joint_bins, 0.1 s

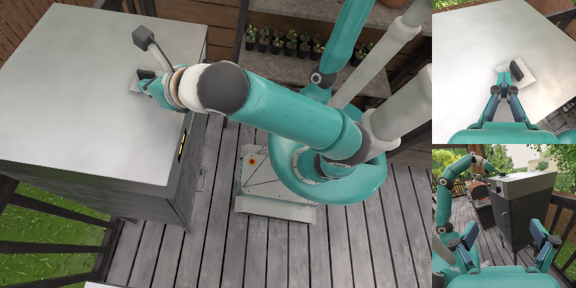R joints 48 -6 99 66 106 75, 357 -312 1205, 45 89 -7, 89 -45 -8, 96. L joints -5 18 50 7 65 147, 611 233 1255, 72 -39 -58, -47 -88 0, 0. Torso joints 437. Camera 434 525 1627, 2 -44 -90, -99 -15 5

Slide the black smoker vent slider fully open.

128 128 128 128 128 128 255 128 128 128 128 128 128 0 128
